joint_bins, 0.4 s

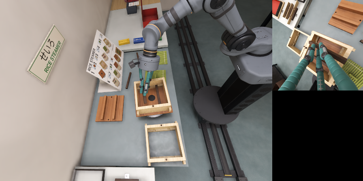R joints -14 7 34 90 26 54 77, 675 237 220, 21 50 -84, 94 -34 4, 17. Torso joints 721. Base. Camera 615 580 813, 15 -51 -85, -99 -3 -16

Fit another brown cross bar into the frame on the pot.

126 130 132 133 138 118 127 18 128 128 128 128
